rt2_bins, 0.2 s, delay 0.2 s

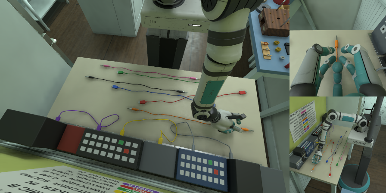R 489 423 43, 0 82 -57, 59 -46 -66, 25, tips 0 -28 146, 27 -9 147, 7 10 147, 12 -17 93, -12 -4 147. Base. Camera 707 59 735, -39 -15 -91, -22 97 -7

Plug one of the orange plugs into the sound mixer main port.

0 127 142 120 128 128 128 215 128 128 128 128 128 128 128 128 128 128 128 128 128 128 128 128 128 128
